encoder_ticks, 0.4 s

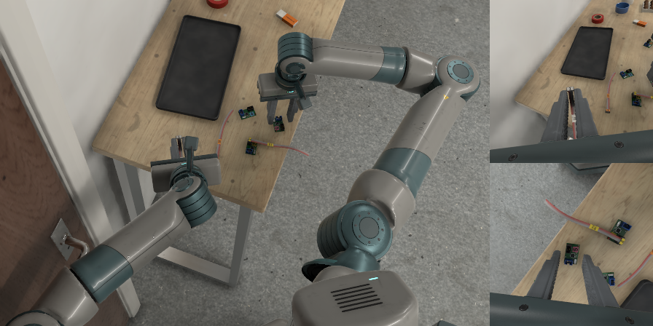R joints 104 109 -98 128 89 -97 80, 296 -577 39, 0 0 -100, 87 50 0, 38. L joints 96 -10 -88 108 -131 65 -110, 462 -354 166, 39 -67 -63, -86 -51 0, 11. Torso joints 624. Camera 193 192 1313, 10 -44 -89, -94 -34 7
3235,3286,930,3507,3064,945,2956,38,3141,1938,1042,3275,557,2785,792,11,624

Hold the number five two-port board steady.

3224,3287,911,3506,3049,970,2953,38,3141,1938,1042,3275,557,2785,791,0,624
